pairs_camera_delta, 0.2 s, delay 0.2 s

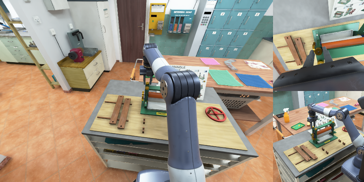R 77 -59 724, 0 75 66, 100 0 0, 31. Base. Camera 662, 0 -75 -66

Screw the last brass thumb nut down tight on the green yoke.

position x=-1 y=+0 z=+0 rotation rx=-0.1 ry=+0.0 rz=+0.0 grip=-13 | base forward=+0 left=+0 turn_left=+0.0
